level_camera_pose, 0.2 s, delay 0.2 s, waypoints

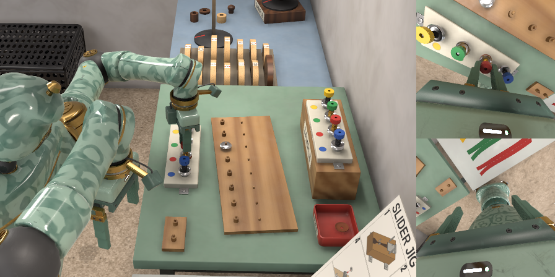R -157 783 780, 0 100 0, -32 0 -95, 110. L -53 944 1211, -1 100 0, 28 0 -96, 24. Base. Camera 1014, 0 61 79, 100 -1 0
R461696445500600500468500405110 L487736553499600500528500404024 B500500500

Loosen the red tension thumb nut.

L487736553500600500589500455010
